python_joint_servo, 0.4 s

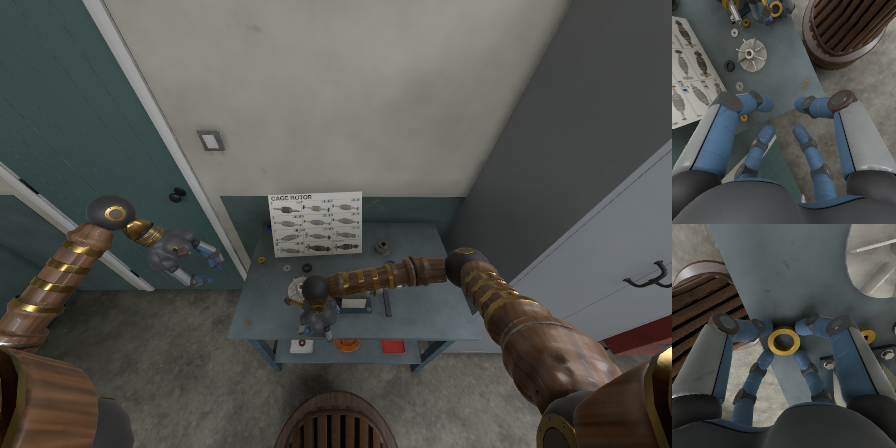R joints 23 59 -113 111 52 -82 157, 427 60 18, 0 0 -100, 50 -87 0, 53, tips 0 -36 179, 35 0 179, 0 36 179, -36 0 179. L joints 91 59 -81 121 89 -101 46, 493 397 284, 0 -42 -91, -96 -27 12, 47, tips 0 34 178, 33 0 179, 0 -33 179, -33 0 179. Torso joints 470. Base. Head 0 46. Camera 116 3 895, 69 0 -72, 0 -100 0
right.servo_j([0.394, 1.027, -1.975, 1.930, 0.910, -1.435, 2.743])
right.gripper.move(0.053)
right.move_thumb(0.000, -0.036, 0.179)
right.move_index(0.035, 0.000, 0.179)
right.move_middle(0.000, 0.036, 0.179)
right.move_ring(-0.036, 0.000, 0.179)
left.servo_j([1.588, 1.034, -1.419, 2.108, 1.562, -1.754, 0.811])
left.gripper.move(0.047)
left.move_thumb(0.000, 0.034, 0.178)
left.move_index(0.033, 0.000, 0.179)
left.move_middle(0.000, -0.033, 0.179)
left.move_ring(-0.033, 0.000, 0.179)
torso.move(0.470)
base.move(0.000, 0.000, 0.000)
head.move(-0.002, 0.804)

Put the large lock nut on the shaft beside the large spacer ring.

right.gripper.move(0.027)
right.move_thumb(0.000, -0.020, 0.172)
right.move_index(0.010, 0.000, 0.168)
right.move_middle(0.000, 0.012, 0.169)
right.move_ring(-0.012, 0.000, 0.168)
left.gripper.move(0.048)
left.move_index(0.034, 0.000, 0.179)
left.move_middle(0.000, -0.034, 0.179)
head.move(-0.004, 0.807)
